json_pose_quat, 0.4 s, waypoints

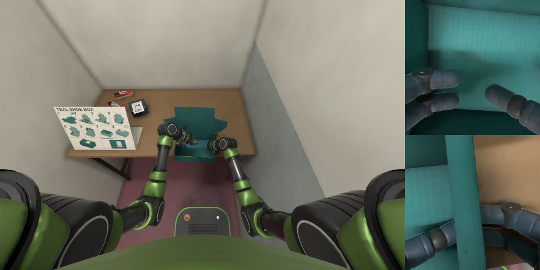R 550 -78 11, 40 -6 -92, -7 -100 4, 4, tips 0 -11 129, 12 10 130, -12 10 131. L 527 94 90, 21 -2 -98, -5 -100 1, 22, tips 0 20 129, 12 -19 131, -12 -19 130. Base. Head 0 57. Camera 104 0 856, 54 0 -84, 0 -100 0
{"right": {"position": [0.550, -0.078, 0.011], "rotation": [0.026, 0.978, -0.029, 0.203], "gripper": 0.004, "thumb": [0.000, -0.011, 0.129], "index": [0.012, 0.010, 0.130], "middle": [-0.012, 0.010, 0.131]}, "left": {"position": [0.527, 0.094, 0.090], "rotation": [0.005, 0.994, -0.024, 0.104], "gripper": 0.022, "thumb": [0.000, 0.020, 0.129], "index": [0.012, -0.019, 0.131], "middle": [-0.012, -0.019, 0.130]}, "base": [0.000, 0.000, 0.000], "head": [0.000, 0.996]}

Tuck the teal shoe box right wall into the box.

{"right": {"position": [0.550, -0.078, 0.012], "rotation": [0.027, 0.976, -0.030, 0.213], "gripper": 0.000, "thumb": [0.000, -0.002, 0.123], "index": [0.012, 0.004, 0.127], "middle": [-0.012, 0.003, 0.126]}, "left": {"position": [0.494, 0.159, 0.166], "rotation": [0.005, 0.994, -0.024, 0.103]}}
